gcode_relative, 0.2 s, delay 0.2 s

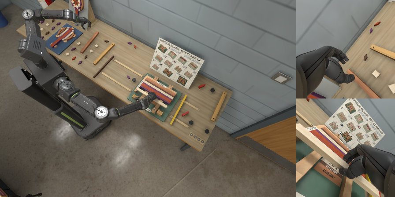R 538 -567 94, 18 5 -98, 95 25 19, 15, tips 13 27 104, 20 54 105, 5 54 105, -9 35 47, -18 35 43. L 523 287 231, 0 0 -100, -100 0 0, 40, tips 13 -13 104, 20 -66 105, 5 -65 105, -9 -34 55, -18 -33 50. Base. Camera 157 -966 1355, 26 30 -92, 75 -66 0

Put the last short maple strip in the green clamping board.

T1 G91 G1 X-1.5 Y2.9 Z-7.2 A0.0 B0.0 C0.0 S0.5
T2 G91 G1 X-0.4 Y-0.1 Z0.2 A0.0 B0.0 C0.0 S39.5
